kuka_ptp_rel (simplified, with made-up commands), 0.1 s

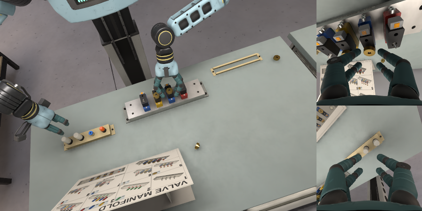R joints 45 69 -55 116 -107 90 -10, 413 -299 170, 0 0 -100, -61 -79 0, 33, tips 18 -24 131, 19 25 131, -19 25 131, -19 -24 131. L joints 69 55 -103 132 -146 67 164, 399 133 121, 43 -12 -90, 26 96 0, 36, tips 19 26 131, 19 -26 131, -19 -26 131, -19 26 131. Torso joints 846. Base. Camera 765 67 763, -45 1 -89, 29 95 -14

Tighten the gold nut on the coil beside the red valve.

R: PTP_REL {A1 0.01, A2 -0.02, A3 0.00, A4 -0.05, A5 0.00, A6 0.00, A7 -0.03}
L: PTP_REL {A1 0.16, A2 -0.08, A3 -0.06, A4 -0.07, A5 0.36, A6 0.05, A7 -0.57}
L: GRIP(26.0)
L: SET_thumb({thumb_x 0.0, thumb_y -5.5, thumb_z 0.0})
L: SET_index({index_x 0.0, index_y 6.0, index_z 0.0})
L: SET_middle({middle_x 0.0, middle_y 6.0, middle_z 0.0})
L: SET_ring({ring_x 0.0, ring_y -6.4, ring_z -0.2})
